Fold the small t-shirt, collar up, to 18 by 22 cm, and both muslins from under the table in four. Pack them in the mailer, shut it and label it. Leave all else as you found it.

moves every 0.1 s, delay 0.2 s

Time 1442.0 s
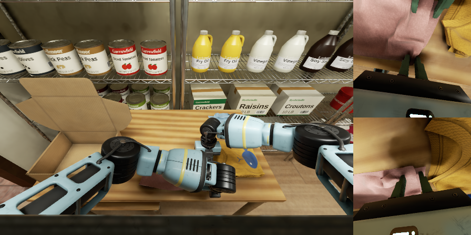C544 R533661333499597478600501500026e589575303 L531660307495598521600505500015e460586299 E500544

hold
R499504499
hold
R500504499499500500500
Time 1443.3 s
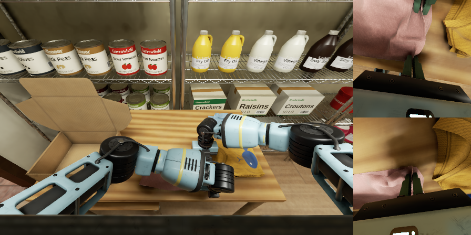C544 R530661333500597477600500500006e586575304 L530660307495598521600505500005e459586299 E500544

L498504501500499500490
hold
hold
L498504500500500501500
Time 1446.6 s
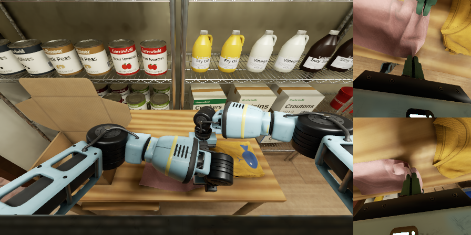C544 R525645332500597477600500500002e587568306 L525644306495598521600505500004e453578304 E500544

R492479499 L493481500
R492477500500500501500 L492478500
R491476500500500502500 L492477500
R492477499 L491478500e490487506
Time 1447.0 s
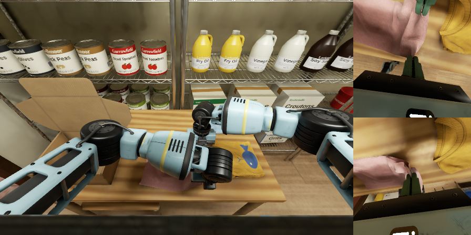C544 R522636332499598478600501500002e587564307 L522636306496598521600504500004e449575306 E500544

R493477499500500501500 L491478500500500499500e490486505
R494478499499502501500 L491478500500502499500
R494477500500504501500 L491477501500504500500
R495478499500505500500 L490478500499505501500
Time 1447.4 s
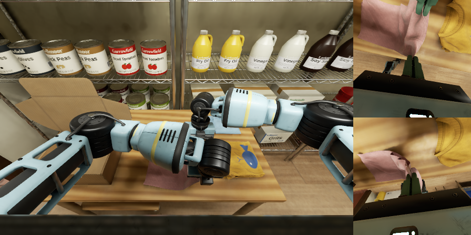C544 R519626332497598478600503499002e587559308 L518626307497598521600503499004e445569309 E500544

R495477500500506500500 L490477501499506500500
R495476500499507500500 L489478500500507500500
R495477500499507500500 L489478500500507500500
R496478500500507500500 L489478500500507500500
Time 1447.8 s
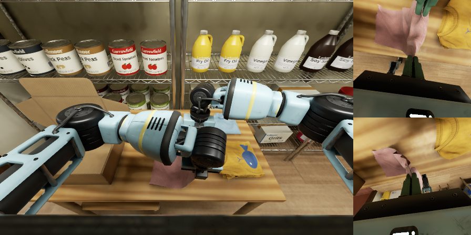C544 R517616332495597478599503491002e587555308 L514616307499598521599503490004e439564310 E500544

R496478499500507500500 L489477501500507500500
R497479499500507500500 L490478501500507500500
R498479499500508500500 L491479501500508501500
R499479499500509500500 L491480501500509501500e489485502
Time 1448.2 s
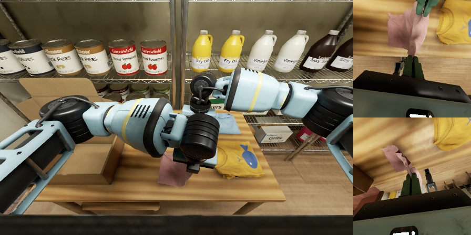C544 R515607332492597479598503480002e587550308 L509607307501598521598503480004e434559311 E500544

R500480499500510500500 L492481501499510500500e488485501
R501481498499511500500 L492481502499511500500
R502480497500512500500 L492480502500512500500
R503481496500513500500 L493481502500512500500
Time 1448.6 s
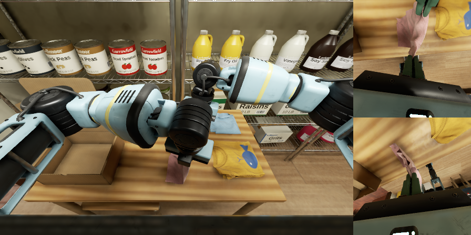C544 R515598331489597480594503466002e589546308 L506598307504598520594503466004e429553311 E500544

R504482496500513500500 L493482502500512500500
R505482497500512500500e510487495 L493483502500513500500
R505483496499512500500 L494483502500513500500
R505484495499512500500 L496484502500512500500
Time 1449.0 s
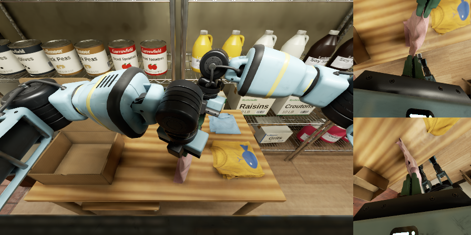C544 R516590330486598483586504449002e593541306 L502590308508598520586503449004e424549311 E500544

R505486494500512500500 L496486502500512500500
R505487494500512500500 L497488500500512500500
R505489494500513500500 L498489500500512500500
R506489493499513500500 L499489500500512500500
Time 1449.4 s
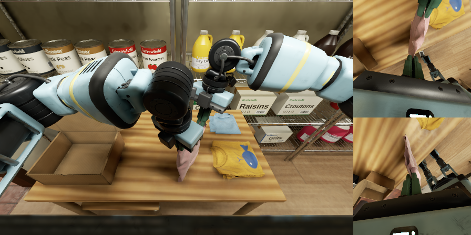C544 R519583328483597486575503434002e597537304 L501584309511598518575503434004e420546310 E500544

R507489492499512500500 L500489499499513500500
R507490490499512500500 L500490498499513500500
R506491489500512499500 L499491498500512500500
R506492488500512499500 L499492498500512500500
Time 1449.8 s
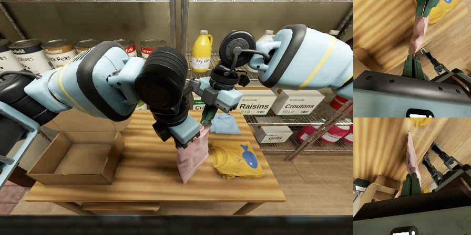C544 R521579324481597488561503421002e602535301 L500579308515598515561503421004e419545310 E500544

R506494488499512500500 L499494498499512500500
R505496487499512500500 L500496497499512500500
R505498486499513500500 L500498496499513499500
R504499483499513500500 L499499495500513499500
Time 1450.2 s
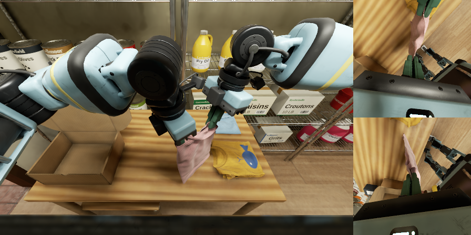C544 R524576319479597491546502411002e607532297 L500576307517598511546502411004e418544310 E500544

R503500480499512500500 L498500492499512500500
R502500478499512499500 L498501488499512500500
R501501477499512499500 L498501487499512500500
R500502480499510500500 L499501488499510500500
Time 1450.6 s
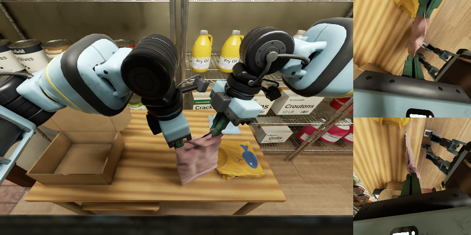C544 R525576311479598495529501404002e611531294 L500576304520598507529501404004e416546309 E500544

R500501485499507500500 L499501491499507500500
R501501492 L500501495500504500500
hold
R500500500 L500500500
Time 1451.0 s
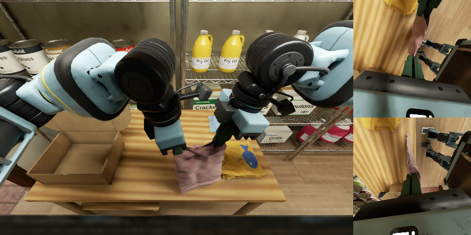C544 R525576304478598496518500402002e613530293 L499577300520598504518500402004e416547309 E500544

hold
hold
hold
hold
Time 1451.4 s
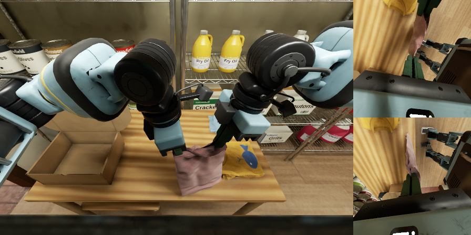C544 R525576304478598496518500402002e613530293 L499577300520598504517500402004e416547309 E500544

hold
hold
hold
hold
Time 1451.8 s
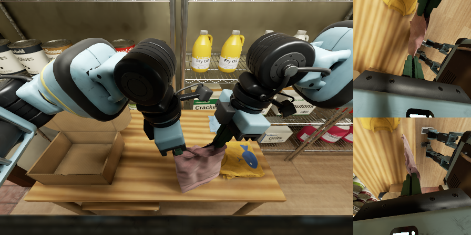C544 R525576304478598496518500402002e613530293 L499577300520598504518500402004e416547309 E500544

hold
hold
hold
hold
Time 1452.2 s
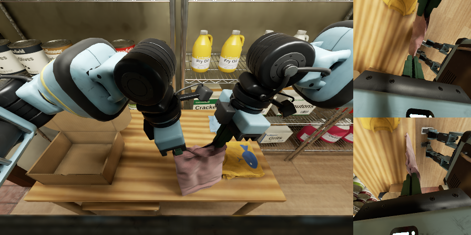C544 R525576304478598496518500402002e613530293 L499577300520598504518500402004e416547309 E500544

hold
hold
hold
hold
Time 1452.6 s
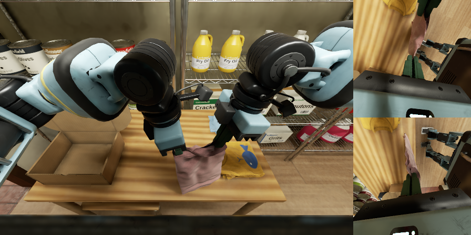C544 R525576304478598496518500402002e613530293 L499577300520598504518500402004e416547309 E500544

hold
hold
hold
hold
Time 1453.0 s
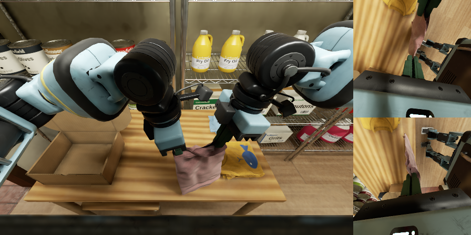C544 R525576304478598496518500402002e613530293 L499577300520598504518500402004e416547309 E500544

hold
R498504501 L498504501
R496508501501501500500 L496508501
R493512502 L494512502501500500500
R492514503502500501500 L492515503502500500500
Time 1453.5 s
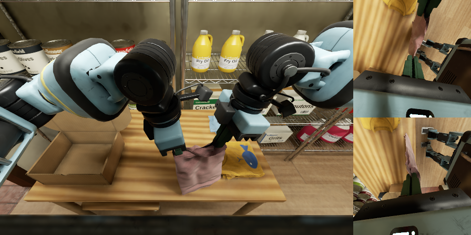C544 R525577304478598496518500402002e612531293 L499578300520598504518500402004e415548309 E500544

R492516505e495503505 L492516504
R493515505502500500500e495503505 L493514505502500500500
R495512506503501500500e496504504 L494513506502500501500
R496511506503501501500e498505502 L496511507503501501500
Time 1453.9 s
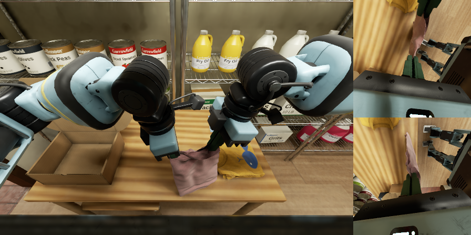C544 R522584305478597498518502402002e610532295 L496584301520598506518502402004e411552308 E500544

R497511508503501501500 L497511509504502501500
R498510511504502501500 L497510512505502500500
R498509513505502500500 L497509514504502500500
R498508515505502500500 L498508516504502500500
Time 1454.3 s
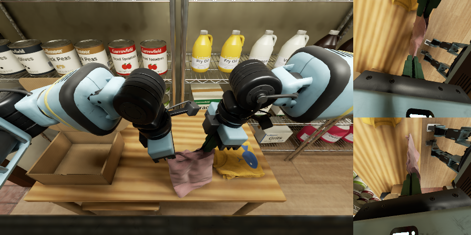C544 R520588309477597503516507402002e609535297 L494589305519598511516508402004e409554307 E500544

R499508516505502501500 L499508517505502501500
R500508516504502501500 L499508518505501501500
R500507517504502500500 L500507519504501500500
R500507517505502500500 L500507520504502500500
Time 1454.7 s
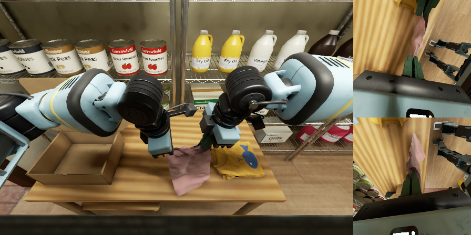C544 R519592315476597510514514402002e609537297 L493592312519597516513514402004e408555306 E500544

R500508517505502501500 L499508519505502501500
R500508517504502501500 L500508518505502501500
R500508516504502501500 L501508517504502500500
R500509515505502500500 L500509516504502500500
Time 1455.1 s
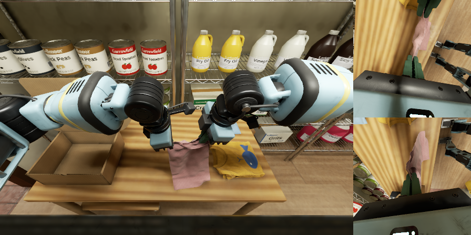C544 R519595322476596517511520403002e608539298 L493596320518596522511520403004e407557306 E500544

R500510514505501500500 L499510515505501500500e498501499
R499510513504501500500 L499510515505501500500
R499510512504501500500e498503502 L500510515504501500500
R500510513504501501500e498503501 L500511514504501500500
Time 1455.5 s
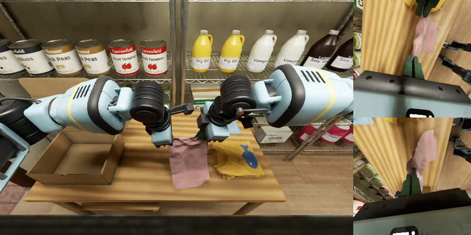C544 R519599329476594524509526404002e607541299 L493600327519594528508527404004e406558306 E500544

R500510513504501501500 L500511513504501501500
R500511513504501500500 L500511514504501500500
R500512512504501500500 L500511513504502500500
R500512513504501500500 L499511514504501500500
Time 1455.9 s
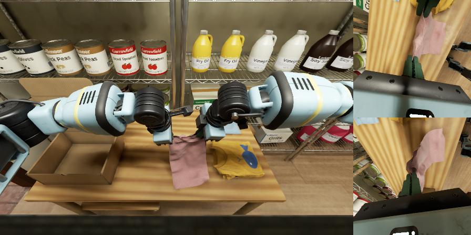C544 R519604334476592529507532405002e606543300 L493604333518593533507532406004e406560305 E500544

R500511513504502500500 L500511514504501500500
R500511512504502500500 L500512513504501500500
R500512512504501500500 L500512512504501500500
R500512512504501500500 L500512512504501500500
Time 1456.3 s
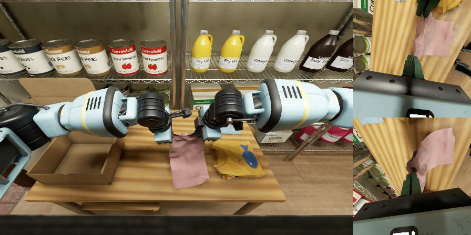C544 R519609340477591535505537407002e605547300 L492609339519591538505537407004e406563305 E500544

R500512511505501501500 L500512513504501500500
R500512512505501501500 L500512513504501500500
R501513512504501500500 L501513512504502500500
R500513511504501500500e497516501 L501513512505502500500
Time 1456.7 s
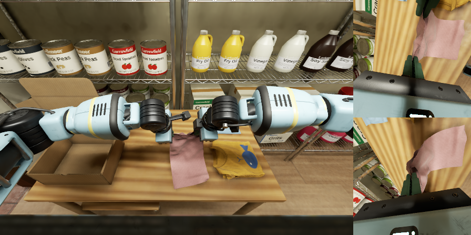C544 R519614345477588541503543410002e604551301 L492615344520588542504543410004e407566304 E500544

R500513511504501500500e498520499 L500513512505501500500
R501514511504501500500e498519499 L500513512504501500500
R501513512504501500500e498516499 L501513512504501500500
R501514511504501500500e498517499 L500515511504501501500
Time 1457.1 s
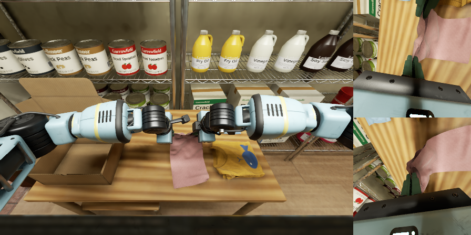C544 R519620350477586546502548412002e603558301 L492620350520586548502548412004e407569304 E500544

R500511509504501500500e498513498 L501511509
R500507506e499509499 L500507506502500500500
R500503502501501501500e500505499 L500503503
R500503500
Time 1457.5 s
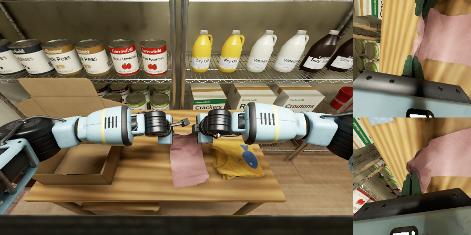C544 R519625354478583551501553415002e602563300 L493625354520583551500552415004e409571304 E500544

R500499501501500500500 L500498501
R500500500
hold
hold
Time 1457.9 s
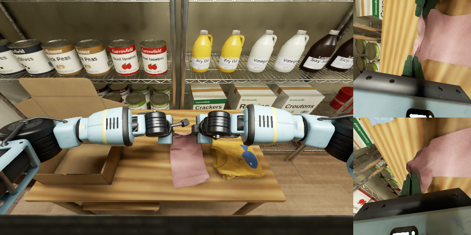C544 R519626354478583552500553415002e602564300 L493626355520583552501553415004e409571304 E500544

hold
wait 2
R501501497499499500500 L501501496499500500500
R501502493497499500500e503505497 L501502492498499500500
R501503489496498500500e504508495 L502503488497498500500
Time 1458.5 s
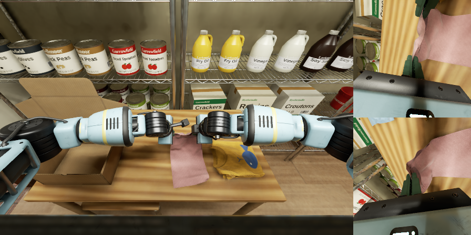C544 R519626354478583551501553415002e602564300 L493626354520583551501552415004e409572303 E500544

R502504487496498500500e505508495 L502504484496498500500
R503505486495498500500e506508495 L502505482495498500500
R502507485495497500500e505509495 L502507483494498500500
R502506485495497500500e504508495 L502506484495498500500
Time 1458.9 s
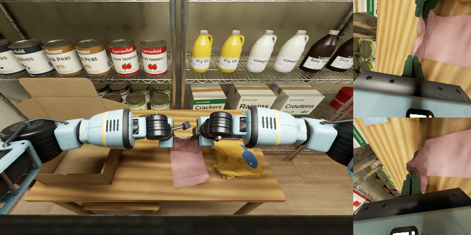C544 R520628348476586545503547412002e605567298 L493628348519586547503547412004e409573303 E500544

R502506486495498500500e504507495 L503506484495497500500
R502508486494498499500e503505496 L502508484494498500500
R502508487494498499500 L502508485494498499500
R502509487493498499500 L502509485493498499500
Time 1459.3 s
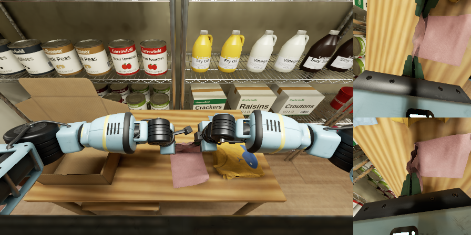C544 R521630342475589537507540409002e606570296 L495631341518590541506540409004e410575303 E500544

R502511486493499500500 L502510484493499499500
R502510486493499500500 L502510485493499499500
R501510487493499499500 L501511486493499500500
R501512487493499499500 L501512486493499500500
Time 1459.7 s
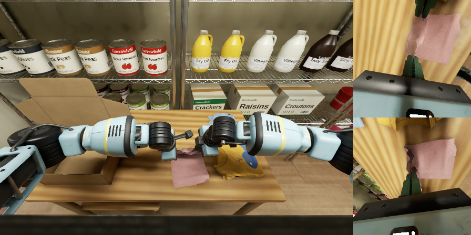C544 R522635336475593528509531405002e607572295 L495635334518593532509531405004e410577302 E500544

R501513487493498499500 L502512486493499499500
R502513487493498499500 L502512486493499499500
R502512487493499500500 L502512486493499500500e502504499
R502512487493499500500 L502512486493498500500e502504499
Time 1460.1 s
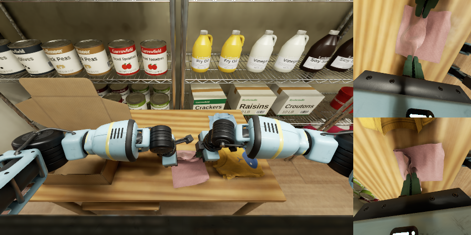C544 R522640331476596518512521403002e607573295 L496640328519596522511521403004e411580301 E500544

R502512487493499499500 L502512487493498499500
R502512487492499499500 L502513486492499499500
R502512488492499499500 L502512487492500499500
R502512488492499499500e497502502 L502512487492499499500
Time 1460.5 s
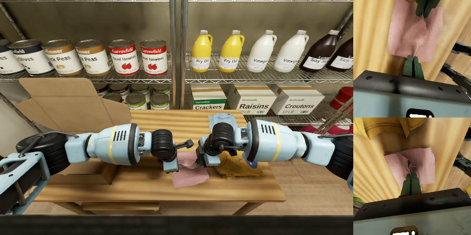C544 R523645325477597507513510401002e606576294 L497645322519597513513510401004e412583300 E500544

R502512488492499499500e496502502 L502512488492499499500
R502510491493500499500 L502510489493499499500
R501507493495500499500 L501506493495500499500
L500504496
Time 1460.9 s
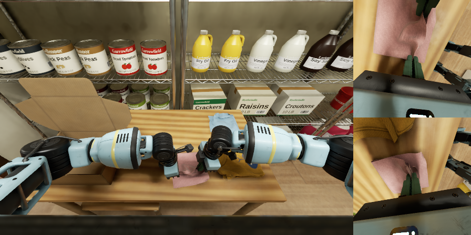C544 R524650320478597496514499401002e605577294 L498650317521598502514499401004e413586299 E500544

R500501498
hold
R500500500
hold
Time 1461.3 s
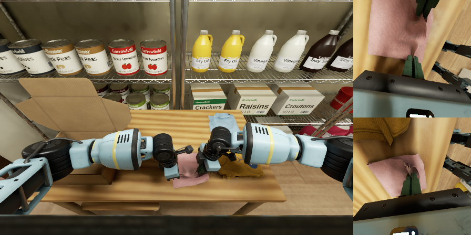C544 R524651319479598494514497401002e605577294 L498651316521598500514497401004e413587298 E500544

hold
R500501499499500500500 L500501499499500500500
R500503497 L501503498
R501505496498500500500 L501505496498500500500
R501506495498499500500 L501506495498500500500
R501506495498500500500 L501506494498500499500
R501506495498500500500 L501506494498500499500
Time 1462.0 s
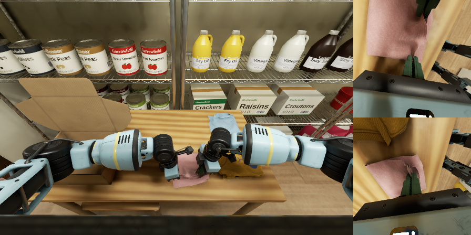C544 R525652318479597492514494401002e605578294 L498653315521598498514495401004e413588298 E500544

R501506495497500499500 L500506495497500500500
R501506495 L500506495
R500505495498500500500 L501506496498499500500
R500504496499500500514 L501504496499500500512
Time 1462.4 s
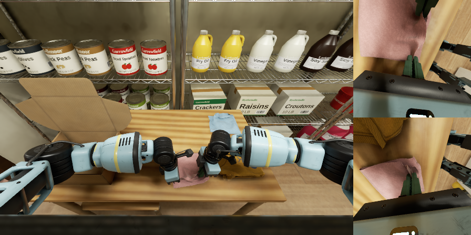C544 R525655316480597488514491401002e604580294 L499655313522597494514491401004e413589297 E500544

R500502497499500500500 L500502497499500500500
R500501496499500500520 L500500496499500500523
R500499496500500500500 L500499496
R500498495500500500507 L500497495500500500507
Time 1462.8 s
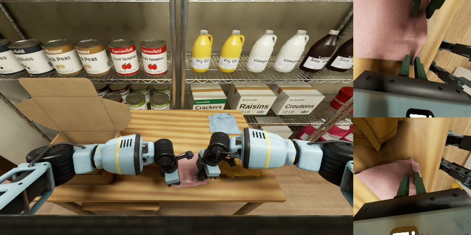C544 R525656314479597487514489402022e604580293 L499657311522597493514490402022e413590297 E500544

R500495495501500500500 L500495495501500500500
R500492495502500500500 L500492495503500500500
R501485497504500500500 L500485497504500500500
R501478499504500501500 L500478499504500500500
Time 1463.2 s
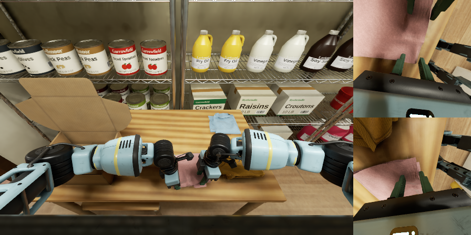C544 R525655312479597487514490402036e606580293 L499655309522597494514490401036e413590297 E500544

R500471503505500501500 L500472504505500501500
R500468507506500501500e507482502 L500468507506500501503e499482509
R500469510506500501500 L500469510506500501500e500481510
R500474510505500501500 L500475510505500501500
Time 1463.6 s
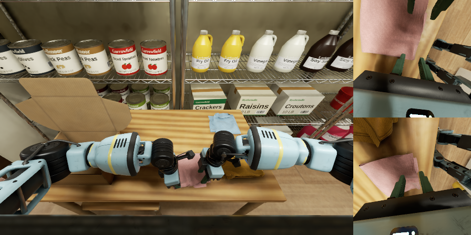C544 R525645313478597494514498401036e609574293 L499645310521598501514498401036e411585299 E500544

R500486506 L500486506
hold
hold
hold
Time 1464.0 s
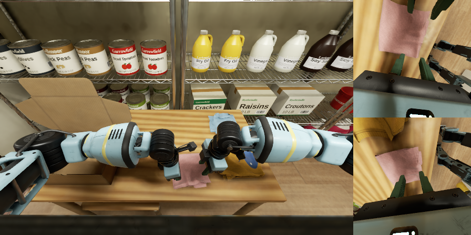C544 R525636316477597500514503401036e610571293 L499636312520598506514504401039e411580301 E500544

hold
hold
R506498503501497499503 L498498500
R512497505502493498504 L494495499500501500500
R520496508504489497500 L490491499
